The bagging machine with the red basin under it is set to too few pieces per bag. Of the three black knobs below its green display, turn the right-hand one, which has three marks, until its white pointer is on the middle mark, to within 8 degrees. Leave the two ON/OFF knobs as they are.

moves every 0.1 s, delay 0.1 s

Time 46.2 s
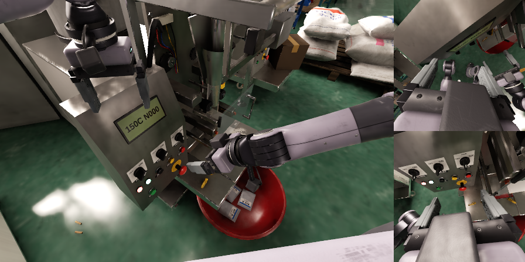C548 R502609324444571543561501579094e598540298 L458563323500600501599500514094e401519279

done
